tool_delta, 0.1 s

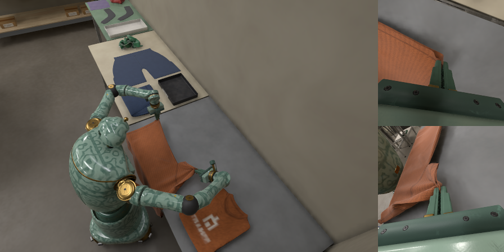R 105 1298 680, -65 55 53, 71 19 68, 3. L -182 1301 1110, 7 99 -10, 85 -1 53, 3. Base. Camera 2193, 3 78 63, 100 -4 0

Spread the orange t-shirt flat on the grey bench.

R499534495497490504499 L502528504498501504499 B500500500
